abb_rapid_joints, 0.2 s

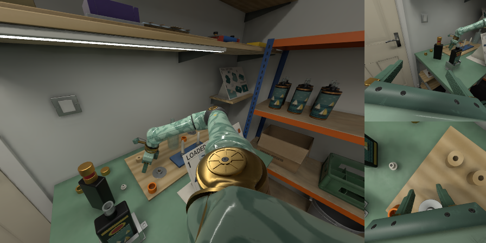R joints 78 85 -93 100 101 -56 9, 452 -477 64, 32 12 -94, 35 -93 0, 54. L joints 2 47 20 131 -94 70 -71, 414 231 287, 48 -85 -22, -87 -42 -25, 110. Torso joints 312. Base. Head -71 27. Camera 106 -86 578, 29 -84 -45, -94 -33 0
T_ROB_R: MoveAbsJ [78.0,85.0,-92.8,100.2,101.1,-56.0,9.3], vmax, fine, tool0;
T_ROB_R: g_MoveTo 54.4;
T_ROB_L: MoveAbsJ [2.1,46.9,19.8,131.4,-93.9,69.9,-71.1], vmax, fine, tool0;
T_ROB_L: g_MoveTo 110.0;
Set_torso [311.8];
Set_base [0.0,0.0,0.0];
Set_head [-70.9,26.7];

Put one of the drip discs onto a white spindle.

T_ROB_R: MoveAbsJ [78.3,85.4,-92.5,100.4,101.6,-56.7,9.3], vmax, fine, tool0;
